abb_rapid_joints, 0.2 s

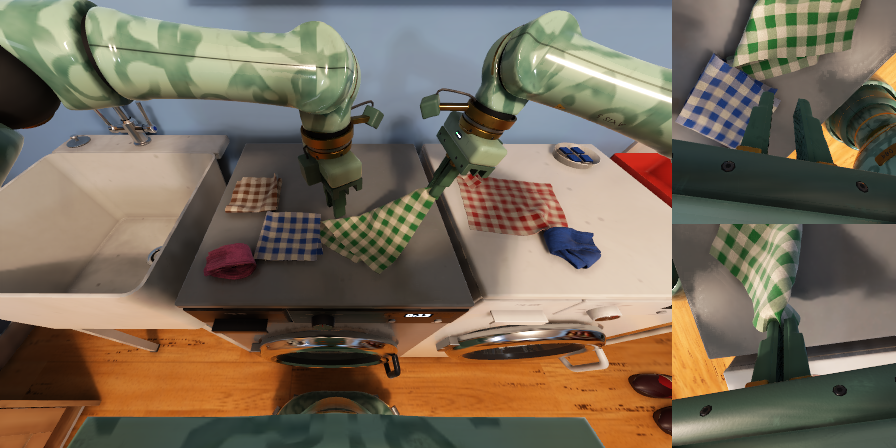R joints 103 48 -82 104 136 -109 -1, 493 -192 1000, -2 20 -98, 100 6 -1, 3. L joints 118 15 -99 99 134 -94 45, 452 1 996, 0 -7 -100, -90 -43 3, 21. Torso joints 268. Base. Head 0 52. Camera 171 0 1296, 62 0 -78, 0 -100 0
T_ROB_R: MoveAbsJ [102.6,48.0,-82.1,104.2,135.8,-109.1,-1.2], vmax, fine, tool0;
T_ROB_R: g_MoveTo 2.6;
T_ROB_L: MoveAbsJ [117.5,15.3,-99.5,99.3,134.4,-93.9,45.3], vmax, fine, tool0;
T_ROB_L: g_MoveTo 20.8;
Set_torso [268.3];
Set_base [0.0,0.0,0.0];
Set_head [0.1,51.7];

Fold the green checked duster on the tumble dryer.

T_ROB_R: MoveAbsJ [100.7,48.3,-81.3,103.3,134.9,-108.2,-4.1], vmax, fine, tool0;
T_ROB_R: g_MoveTo 2.7;
T_ROB_L: MoveAbsJ [118.7,13.1,-102.0,99.0,134.1,-91.5,54.2], vmax, fine, tool0;
T_ROB_L: g_MoveTo 25.8;
Set_base [0.0,-0.1,0.0];
Set_head [0.2,51.7];
